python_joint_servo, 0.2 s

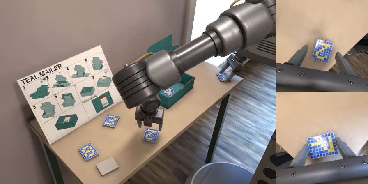R joints 30 59 -101 109 2 -31 53, 310 -281 17, 34 33 -88, 70 -71 0, 73. L joints 55 61 -106 107 -33 -21 59, 362 342 61, 12 -24 -96, -89 -46 0, 77. Torso joints 924. Camera -104 973 875, 51 -60 -62, -76 -65 0
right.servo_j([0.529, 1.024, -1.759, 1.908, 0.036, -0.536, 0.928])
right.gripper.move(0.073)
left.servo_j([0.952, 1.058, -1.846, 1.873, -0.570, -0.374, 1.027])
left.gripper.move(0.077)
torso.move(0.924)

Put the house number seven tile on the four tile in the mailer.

right.servo_j([0.537, 1.041, -1.754, 1.944, 0.025, -0.557, 0.931])
right.gripper.move(0.063)
left.servo_j([0.952, 1.059, -1.847, 1.873, -0.569, -0.374, 1.026])
